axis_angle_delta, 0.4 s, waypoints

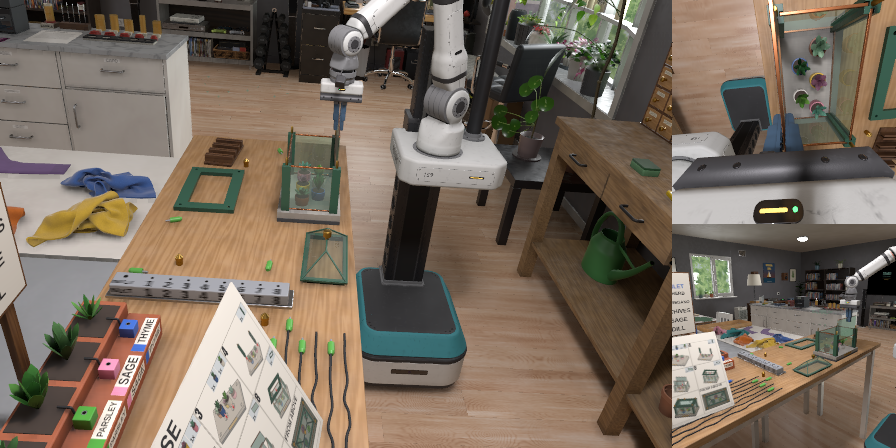R 304 -348 229, 0 0 -100, -1 -100 0, 4. Base. Camera 1712 -427 733, -86 6 -50, 2 100 8

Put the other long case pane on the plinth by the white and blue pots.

position: 0.0 0.0 -6.8; rotation: -0.31 -0.95 -0.05 0.1; gripper: 0.0
base: 0.0 0.0 0.0
